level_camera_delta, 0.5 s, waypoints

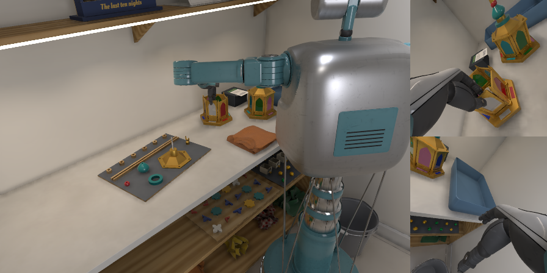R 662 591 1333, 0 100 0, -8 0 100, 96, tips 15 -12 123, 21 106 124, 4 106 125. L 1 601 1415, 2 100 5, -31 5 -95, 1, tips 14 -39 125, 21 -55 125, 4 -55 125. Base. Camera 733, -3 50 87, 100 6 0

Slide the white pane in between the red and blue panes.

R500500500 L500504500499499501499t500489497i500506498m500504498 B500500500
